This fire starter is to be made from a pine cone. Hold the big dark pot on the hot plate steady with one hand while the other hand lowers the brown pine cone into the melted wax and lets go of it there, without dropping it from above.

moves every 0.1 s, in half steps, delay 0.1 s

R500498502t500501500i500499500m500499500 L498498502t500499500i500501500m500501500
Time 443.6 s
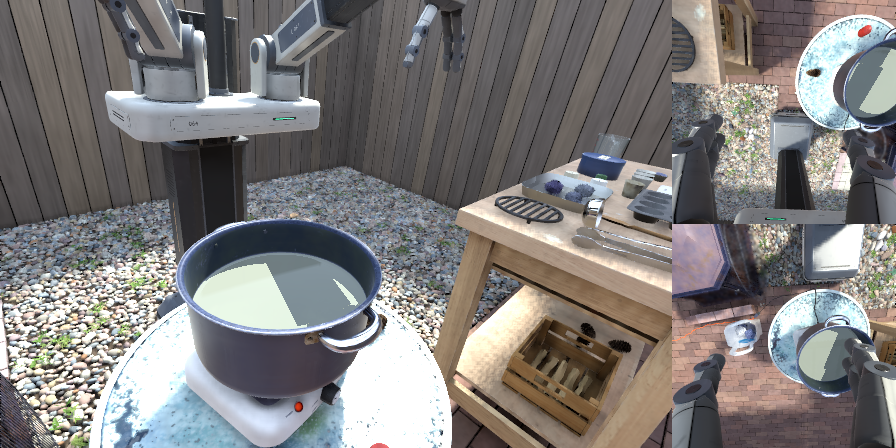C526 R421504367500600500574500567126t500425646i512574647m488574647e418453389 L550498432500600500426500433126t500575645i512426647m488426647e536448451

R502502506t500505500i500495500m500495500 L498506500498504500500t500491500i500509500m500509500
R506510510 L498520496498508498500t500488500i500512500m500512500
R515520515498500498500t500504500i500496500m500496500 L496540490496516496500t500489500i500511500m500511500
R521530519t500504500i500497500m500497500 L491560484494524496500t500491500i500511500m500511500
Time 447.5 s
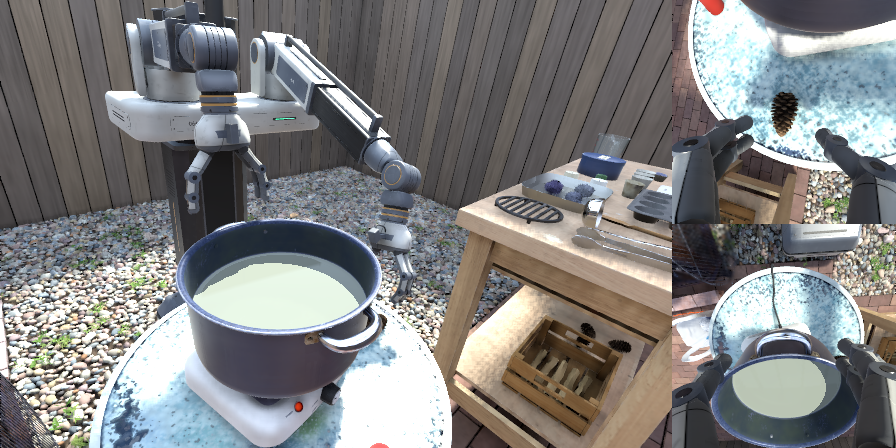C526 R459563397509599490574500567116t500433645i512566647m488566647e441503425 L538611399491591460427521565068t500544646i512458647m488458647e530547444

R500504500 L498504498t500498500i500502500m500502500
R502516498 L496516492t500493500i500505500m500505500
R504532496 L493534484498498502500t500497500i500502500m500502500
R504546496 L493548478t500492499i500506499m500506499
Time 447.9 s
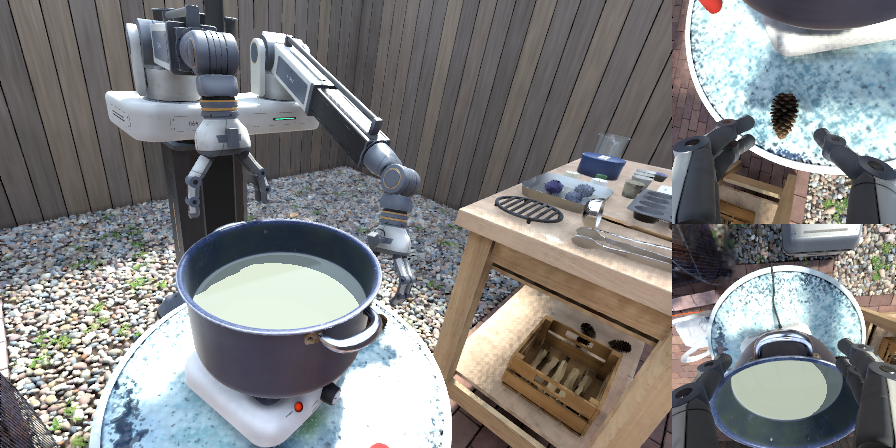C526 R460565396509599490574500567116t500433645i512566647m488566647e441504424 L537614398491591460426521564062t500540646i512461647m488461647e530549443

R504548496500500498500 L493550478498498502500t500495500i500505500m500505500
R504540496t500501500 L493542480t500495500i500505500m500505500
R502532496t500506500i500495500m500495500 L493532484498498500500t500495500i500505500m500505500
R502526498 L494524488t500495500i500505500m500505500
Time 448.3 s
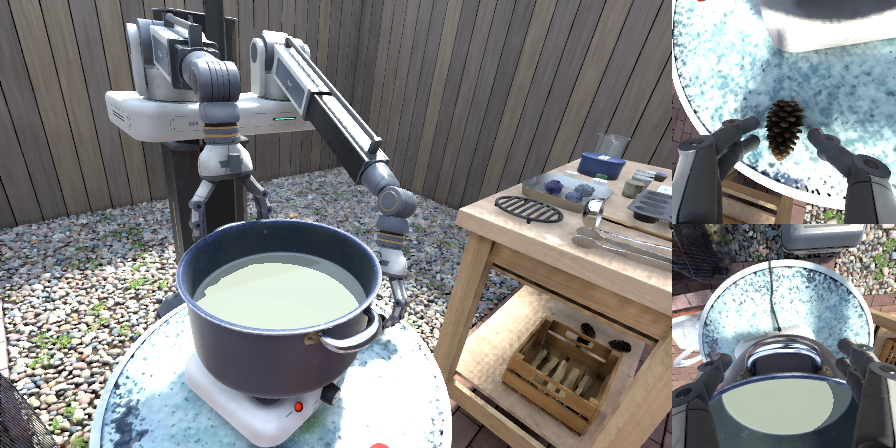C526 R461575395510599490574500567116t500433645i512566647m488566647e442512423 L536624393490591459425520563051t500534645i512466647m488466647e530559439

R502514500t500504500 L496514494t500495500i500505500m500505500
R500504502t500502500i500495500m500495500 L498506498t500495500i500505500m500505500
Ri500495500m500495500 Lt500495500i500505500m500505500
Rt500502500 Li500505500m500505500
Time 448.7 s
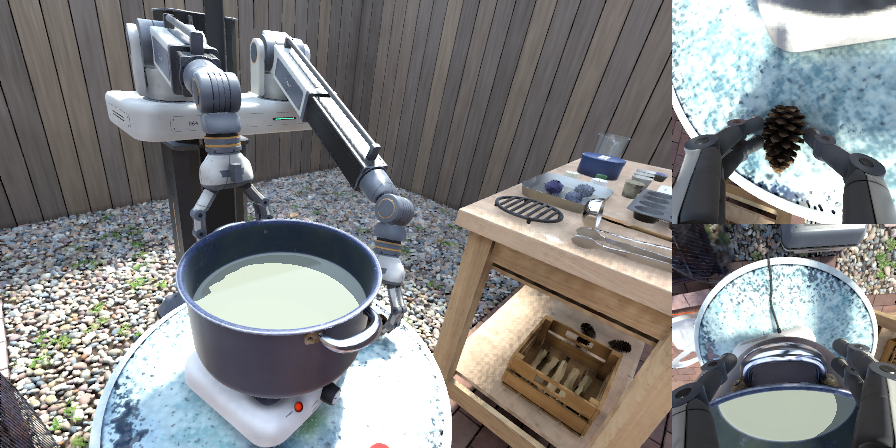C526 R461579394510599490574500567104t500439646i512560647m488560647e442515422 L535627391490590458425521563041t500529645i512471647m488472646e529562437

Rt500503500i500495500m500495500 L502502500498500500500t500501500i500499500m500505500
Rt500503500i500495500m500495500 Lt500497500i500502500m500501500
Rt500503500i500495500m500495500 L500502502t500492498i500506499m500504499
Rt500503500i500495500m500495500 Lt500486497i500510498m500507498
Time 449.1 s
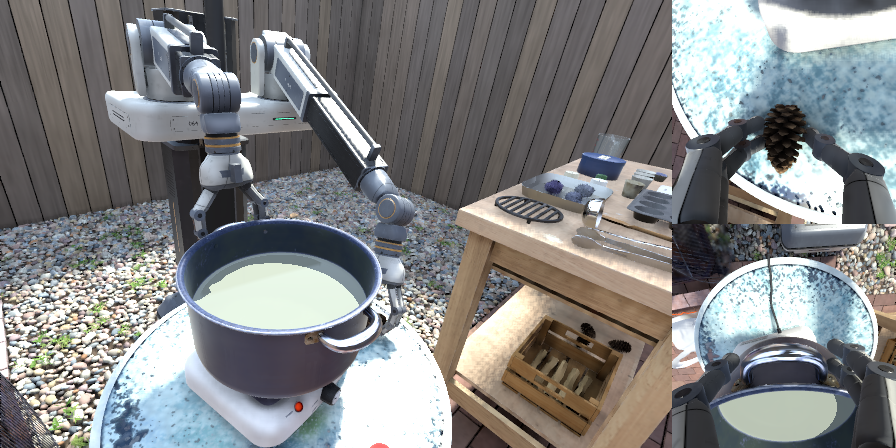C526 R461579394510599490574500567095t500442646i512554647m488554647e442515422 L535627391489590458425520563039t500529645i512472647m488474647e530562437

Rt500504500i500495500m500499500 Lt500486496i500510497m500508497
Rt500504500i500495500m500501500 Li500511497m500509497
Rt500504500i500495500m500501500 Li500512497m500509498
Rt500504500i500495500
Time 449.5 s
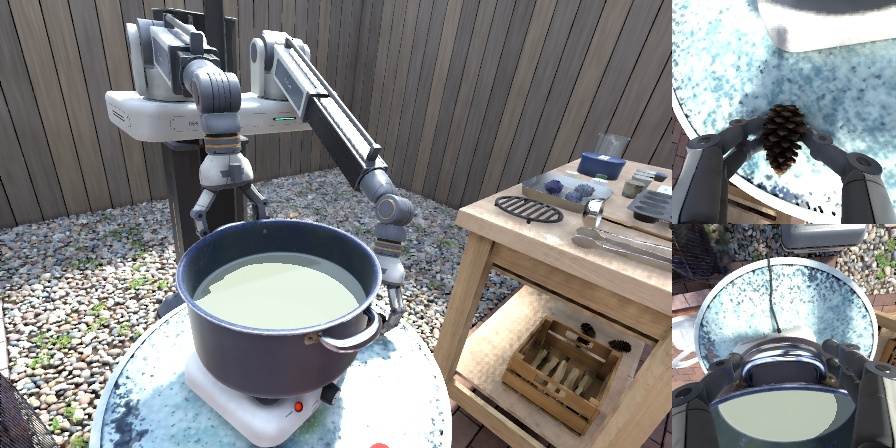C526 R461579394510599490574500567088t500446646i512549647m488554647e442515422 L535627391490590458425521563035t500526645i512473646m488476646e529562438

Rt500504500i500495500
Rt500499500i500495500 L502488502
Ri500495500 L504472502502500500500
Ri500495500 L506448504t500489498i500510498m500507499
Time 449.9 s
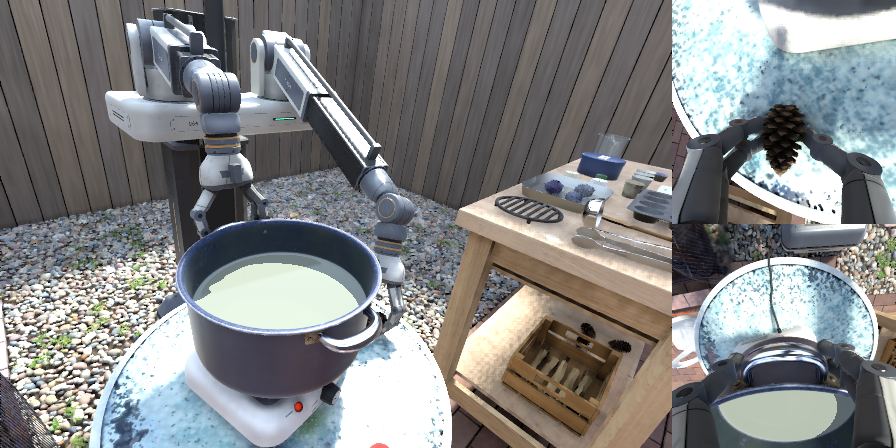C526 R461579394510599490574500567084t500447646i512543647m488554647e442515422 L535626391490590458425521563035t500526645i512473647m488476646e529562438

Ri500495500 L508424506502498500500t500491498i500508498m500505499
Rt500505500i500498500m500497500 L508406508504498500500
Rt500512500i500495499m500493500 L508396508504498500500
Rt500517500i500491499m500489501 L510392508504498500500
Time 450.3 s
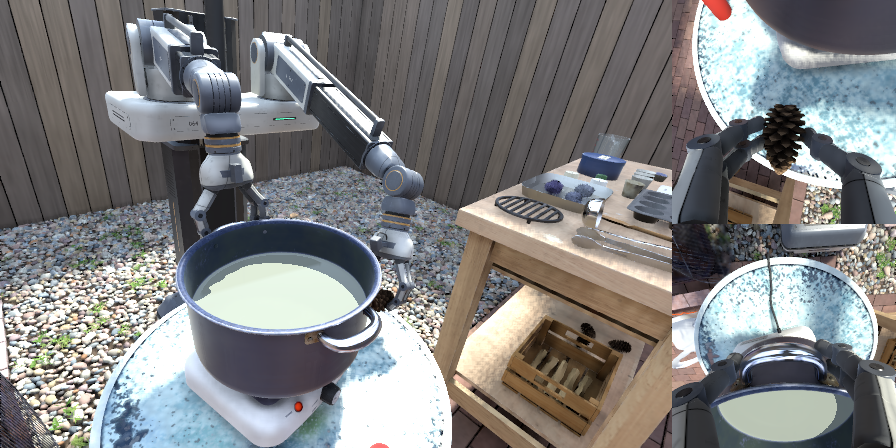C526 R461579394510599490574500567083t500447645i512541647m488553646e442515422 L537609393490591460424519562036t500526645i512472647m488475646e530548438

Ri500490499m500489501 L510392508504498502500
Rt500515500i500488499m500488501 L510392506506498502500
Rt500515499m500488500 L508392506
L496394502506498500500
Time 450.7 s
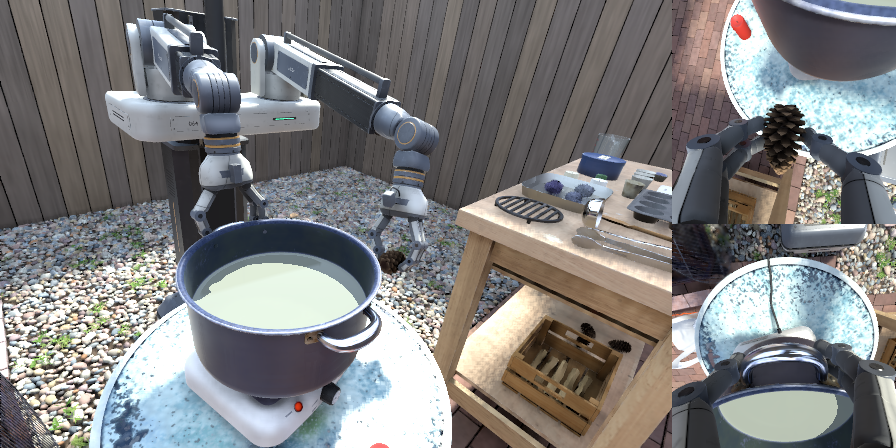C526 R461579394510599490575500566079t500450646i512540647m488551647e442516422 L540585394490593463423516562036t500526645i512472647m488475646e532528438

L480396497508498502500
L457408486508498502500i500509498m500506498
L437426476508496502500
L419448469508496502500
